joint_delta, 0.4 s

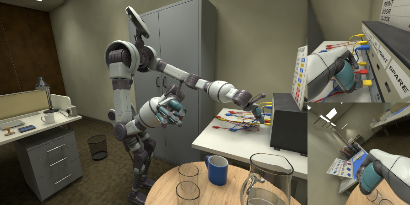R joints 24 13 16 125 -54 -90 126, 538 -617 1042, 67 -66 -34, -70 -71 0, 0, tips 30 55 100, 26 60 154, 8 54 93. L joints 84 2 -74 52 13 -92 146, 946 0 844, 53 -4 -85, -8 -100 0, 7, tips 23 -39 134, 26 -77 135, 9 -55 93. Torso joints 493. Base. Camera 653 -1112 1251, -37 90 -24, 93 37 -7

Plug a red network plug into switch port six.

R501500500501500499500500t500501500i500499500m500500500 L497510493518496508513499t501499499i500500500m500500501 B500500500
